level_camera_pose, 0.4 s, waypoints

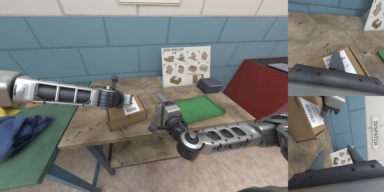R 67 303 322, -30 10 95, -4 -99 10, 70. L -96 347 408, 16 63 76, 98 0 -20, 0. Base. Head -13 39. Camera 446, 0 63 77, 100 0 0
R517576330470510595496401510070 L476587352516563576598500480000 B500500500 E500500

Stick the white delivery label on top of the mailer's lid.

R517576331471510595496401510070 L463578346516565575598500480043
